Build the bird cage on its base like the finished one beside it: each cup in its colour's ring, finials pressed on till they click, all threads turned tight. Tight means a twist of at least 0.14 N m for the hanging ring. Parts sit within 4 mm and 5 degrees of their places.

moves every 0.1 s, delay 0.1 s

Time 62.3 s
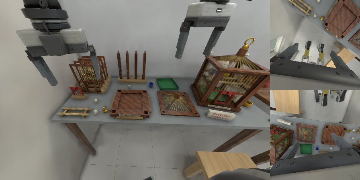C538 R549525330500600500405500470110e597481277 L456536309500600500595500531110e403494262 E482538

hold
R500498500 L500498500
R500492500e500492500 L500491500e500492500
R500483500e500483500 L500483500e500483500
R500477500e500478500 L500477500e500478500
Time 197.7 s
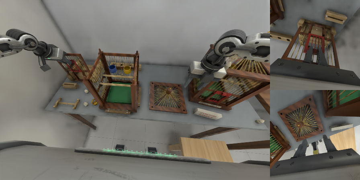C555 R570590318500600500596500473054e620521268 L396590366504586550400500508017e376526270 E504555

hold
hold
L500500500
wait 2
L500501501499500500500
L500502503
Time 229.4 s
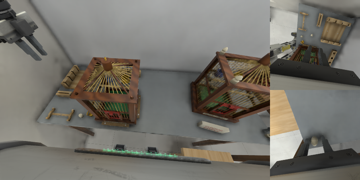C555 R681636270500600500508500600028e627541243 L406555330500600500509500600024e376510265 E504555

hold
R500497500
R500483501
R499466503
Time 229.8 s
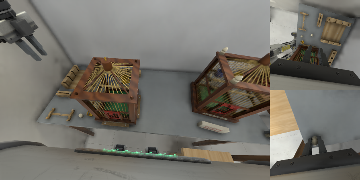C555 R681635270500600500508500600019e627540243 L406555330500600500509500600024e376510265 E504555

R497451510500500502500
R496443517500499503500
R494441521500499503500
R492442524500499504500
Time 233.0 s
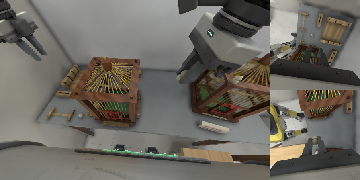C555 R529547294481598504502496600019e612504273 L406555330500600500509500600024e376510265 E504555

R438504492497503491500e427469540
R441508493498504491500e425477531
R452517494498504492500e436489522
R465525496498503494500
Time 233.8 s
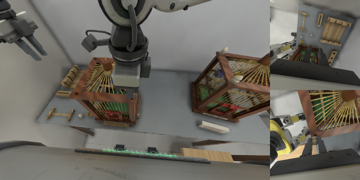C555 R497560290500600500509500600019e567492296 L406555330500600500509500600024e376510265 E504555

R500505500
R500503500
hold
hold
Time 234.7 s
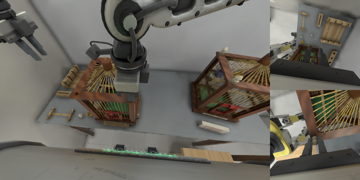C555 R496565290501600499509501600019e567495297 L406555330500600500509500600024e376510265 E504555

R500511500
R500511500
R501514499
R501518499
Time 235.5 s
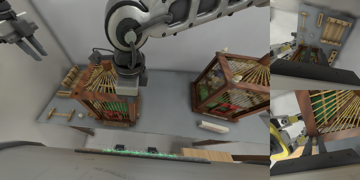C555 R496568290500600500509500600019e566496299 L406555330500600500509500600024e376510265 E504555

R501500500
hold
hold
hold
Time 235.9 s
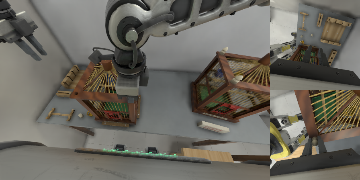C555 R496568290500600500509500600019e566496298 L406554330500600500509500600024e376510265 E504555

R501499500500500499515
hold
hold
R499500500
hold
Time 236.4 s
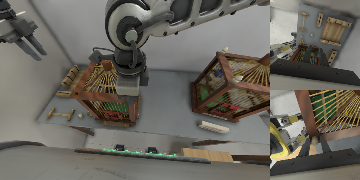C555 R497567290501600500509500600034e566496298 L406555330500600500509500600024e376509265 E504555

hold
R500498500
R500489500
R500480500
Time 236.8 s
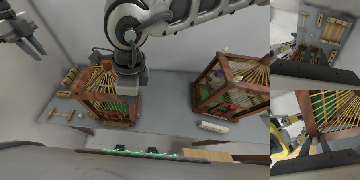C555 R496567290501600500509500600034e566496298 L406555330500600500509500600024e376510265 E504555

R500477500
R500478500
R500486500
R500494500
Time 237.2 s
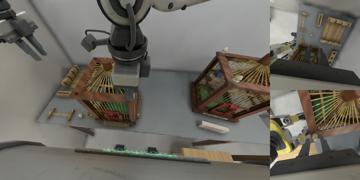C555 R496558290501600500509500600034e567492296 L406555330500600500509500600024e376510265 E504555

R500498501
hold
hold
R500500500e501496498
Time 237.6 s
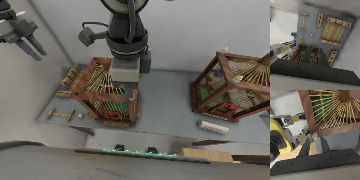C555 R496556290501600500509500600034e567492296 L406555330500600500509500600024e376510265 E504555

R500496500e501493498 L500496500e500496499
R500491500e501490500 L500491500e500491499
R500490500e501490501 L500490500e500490500
Re500494501 L500495500e500494500
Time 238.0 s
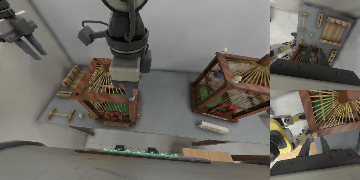C555 R496556290501600500509500600034e567491295 L406554330500600500509500600024e376509265 E504555

hold
hold
hold
hold
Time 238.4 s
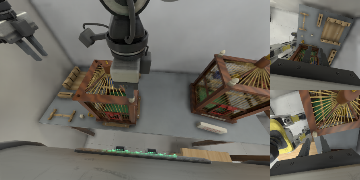C555 R496557290501600500509500600034e567491296 L406555330500600500509500600024e376510265 E504555

B503500500
B514500500
B526500500
B530500500
B521500500
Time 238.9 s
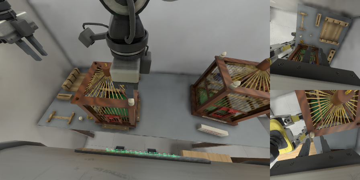C555 R496557290501600500509500600034e567491296 L406555330500600500509500600024e376510265 E504555

R500499498 L500499498
hold
hold
hold
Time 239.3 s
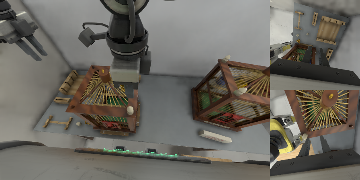C555 R496556290501600500509500600034e567491296 L406555330500600500509500600024e376510265 E504555

hold
hold
R508490499 L508498504500500498516
R520482499 L517500509500500496500
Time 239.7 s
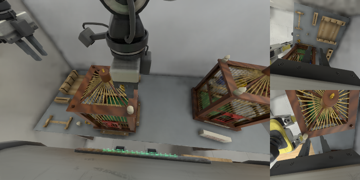C555 R497556290501600500509500600034e569491295 L406555330500600500509500600024e377509265 E504555

R538486498 L527516514499500493500
R553495496 L533535518499500490500
R560503496 L537547520499500487500
R560509496e559516472 L538551519499500485500
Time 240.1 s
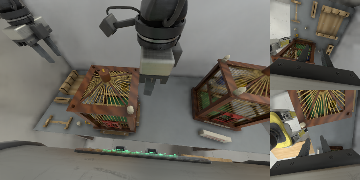C555 R512551289500600500509500600034e583491290 L416562335510600499509500600040e379509271 E504555

R552512496e549517471 L538553518499500483500
R540511497 L538554518499500482500
R523508499 L537554517499500482500e515522526
R510504500 L536554517499500482500
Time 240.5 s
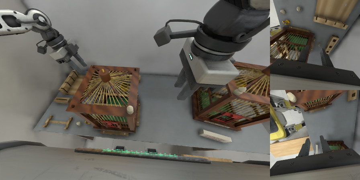C555 R534555288500600500509500600034e605499279 L433584343533594496509501600040e384516282 E504555

L536554516500499483500
R500501500 L536555515500499483500
L536554514500500484500
L534553512499500486500
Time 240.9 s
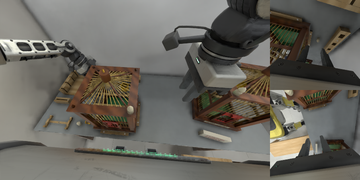C555 R536557287501600500509500600034e607500277 L449608350556583494509500600040e393531293 E504555

L530546509499500489500
L524536505500499492500
L515521502501499496500
L506509501501500498500
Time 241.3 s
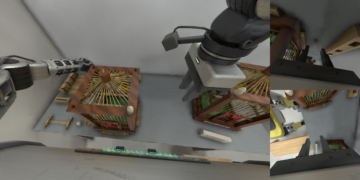C555 R536557287501600500509500600034e607500277 L462628354569572493509501600040e407550299 E504555

hold
L500501500
hold
hold
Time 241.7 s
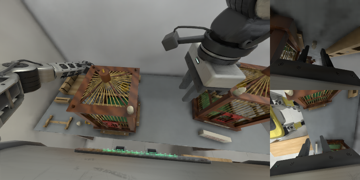C555 R536557287501600500509500600034e607500277 L464630354571571494509500600040e408552299 E504555

L508509498
L517517497500500501500
L519519497
L515516498
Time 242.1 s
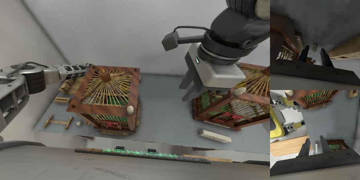C555 R536557287501600500509500600034e607500277 L468635353570571494509500600040e411555300 E504555

L509510499
hold
hold
hold
L500500500499500500460
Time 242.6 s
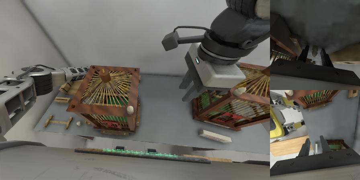C555 R536557287501600500509500600034e607500277 L472638353570571494509500600040e415558300 E504555

hold
L500500500500500500500
hold
L500491500
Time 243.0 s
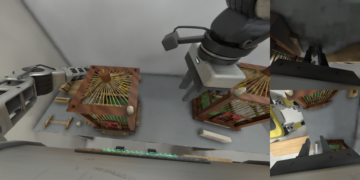C555 R536557287501600500509500600034e607500277 L472638353570571493509500600019e415558300 E504555

L502475500500501500500e487480503
L506459499500504500500e485469506
L511447498500507500500
L516441498500509500500
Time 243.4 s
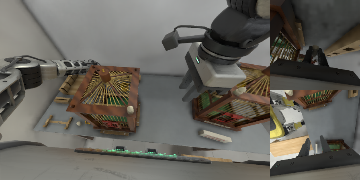C555 R536556287501600500509500600034e607500277 L473625352570571491513500599019e411550301 E504555

L519439497500510500500
L520440495499511500500
L521441494499511499500
L522441493500512499500e510470508
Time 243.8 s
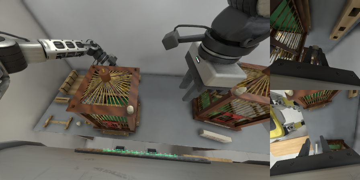C555 R536556287501600500509500600034e607500277 L481599351567571480528500596019e409535304 E504555

L523442492500512500500e513470507
L524443489500512500500e514473506
L524444486500511500500e513474504
L524448481500510500500e511475502
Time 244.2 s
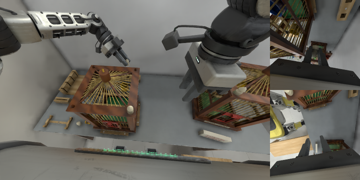C555 R536557287501600500509500600034e607500277 L492574347563571469544500590019e413523307 E504555

L523455475499509499500e508477500
L519470470499507499500
L512489466500506500500
L506505471500504500500
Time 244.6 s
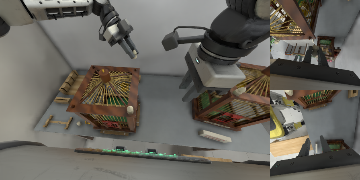C555 R536557287501600500509500600034e607500277 L500558335559571461555500584019e417513307 E504555

L502515484
L500518494
L500513499
L500507500500501500500
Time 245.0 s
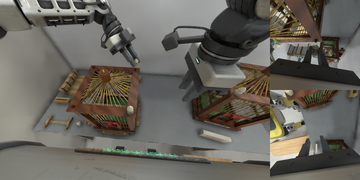C555 R536557287501600500509500600034e607500277 L501563328558571460557500582019e414514306 E504555

L500504500
hold
hold
hold
L499503500
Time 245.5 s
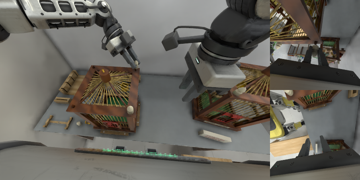C555 R536557287501600500509500600034e607500277 L502565328557571459558500582019e414515306 E504555

L498507499500500499500
L498510499
L499511500
L500511500
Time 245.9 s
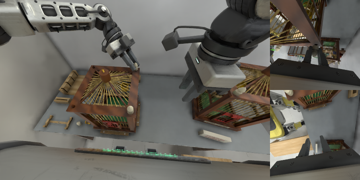C555 R536557287501600500509500600034e607500277 L501568328558570459558500582019e413517306 E504555

L500511500
L499515500e502502501
L498518500
L498518500
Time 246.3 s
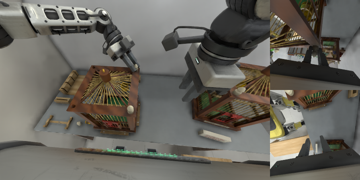C555 R536557288501600500509500600034e607500278 L501569329560569459558498582019e413518307 E504555

L498517500
L498510500
L498504499
L499503499
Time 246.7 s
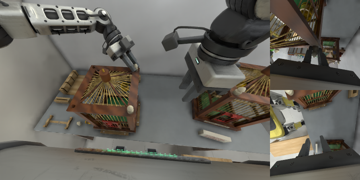C555 R536557287501600500509500600034e607500277 L501569329560569459558499582019e413518307 E504555

hold
hold
hold
L500500500500500500500
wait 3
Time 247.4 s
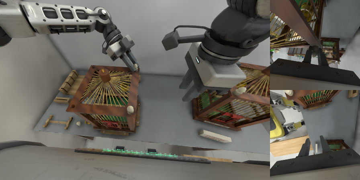C555 R536557287501600500509500600034e607500277 L501569328559570459558499582019e413518306 E504555

L500500500500500500515
L500501500500500501500
L499502500
L500502500500500501500
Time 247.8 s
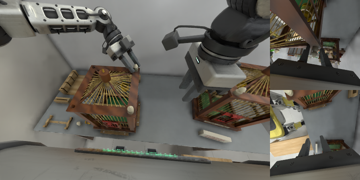C555 R536557287501600500509500600034e607500277 L501569328558570460558499582034e413517306 E504555

hold
hold
L499501500
R500500500 L494495503
L488488508
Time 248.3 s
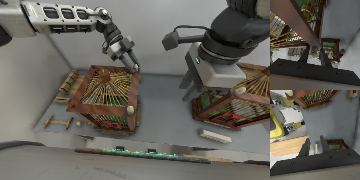C555 R536557287501600500509500600034e607500277 L501570328558571459558500582034e414517306 E504555

L486483510
L487483509
L491488506
L496494504
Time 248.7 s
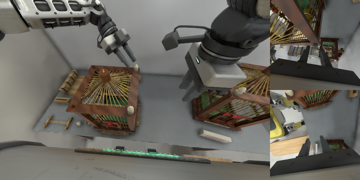C555 R536557287501600500509500600034e607500277 L495563332558571460558499582034e411515305 E504555

hold
L500500500
hold
hold
hold
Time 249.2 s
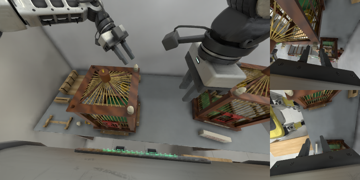C555 R536557287501600500509500600034e607500277 L494562333558571460558499582034e411515305 E504555

B493500500
B481500500
B472500500
B473500500
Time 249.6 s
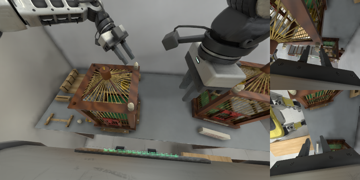C555 R536557287501600500509500600034e607500278 L494562333558571459558500582034e411515306 E504555

B485500500
hold
hold
hold
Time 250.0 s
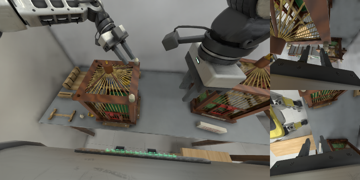C555 R536557287501600500509500600034e607500277 L494562333558571460558499582034e411515304 E504555

hold
hold
hold
hold
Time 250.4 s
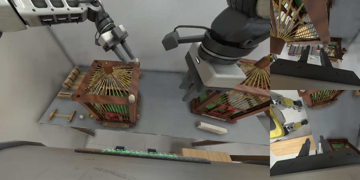C555 R536557287501600500509500600034e607500277 L494562333558571460558499582034e411515305 E504555

hold
R500502500 L500502500
R500506500e500506500 L500506500e500506500
R500510500e500511500 L500511500e500511500
R500510500e500511500 L500510500e500511500
